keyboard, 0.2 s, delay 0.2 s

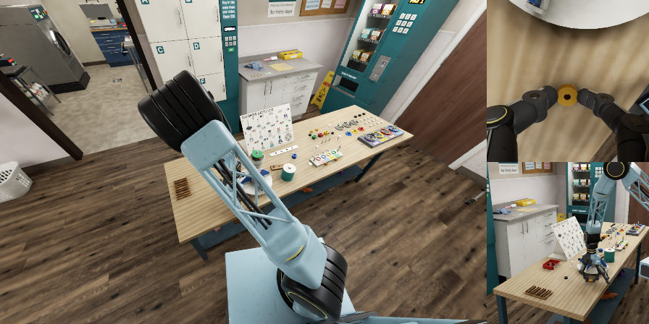R -60 849 492, 0 100 -1, 72 -1 -69, 22, tips 0 -25 176, 30 106 171, 0 21 178, -30 106 171. Base. Camera 876, 0 74 68, 100 0 0

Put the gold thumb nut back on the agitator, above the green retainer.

> r29 x15 index 0 -1 1
